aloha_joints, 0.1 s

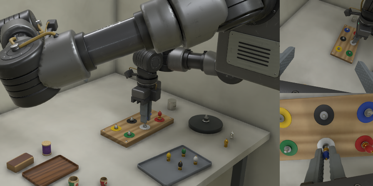R joints 29 -10 -6 62 -70 -96 -108, 521 -74 54, 0 0 -100, 15 -99 0, 11. L joints 57 49 -60 94 -50 8 -133, 589 198 278, 28 -74 -61, -96 -26 -11, 110. Torso joints 881. Base. Camera -351 988 771, 59 -69 -42, -75 -66 3
[0.989, 0.848, -1.055, 1.639, -0.879, 0.140, -2.315, 1.00, 0.511, -0.171, -0.108, 1.080, -1.230, -1.677, -1.884, 0.10, 0.881, 0.000, 0.000, 0.000]

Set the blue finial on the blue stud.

[0.989, 0.849, -1.055, 1.640, -0.879, 0.140, -2.314, 1.00, 0.509, -0.194, -0.050, 1.101, -1.244, -1.729, -1.876, 0.00, 0.881, 0.000, 0.000, 0.000]
